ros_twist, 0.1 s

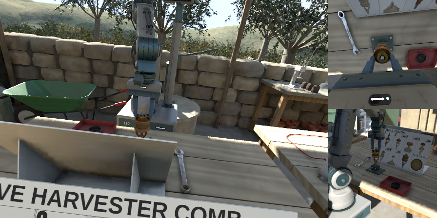R 467 80 177, 1 0 -100, 4 -100 0, 44. Base. Camera 1022 182 442, -92 -5 -39, -10 99 10

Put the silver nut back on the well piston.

twist: {linear: {x: -0.010, y: 0.003, z: 0.137}, angular: {x: 0.00, y: 0.00, z: 0.00}}
gripper: {position: 0.044}
cmd_vel: {linear: {x: 0.000, y: 0.000}, angular: {z: 0.00}}
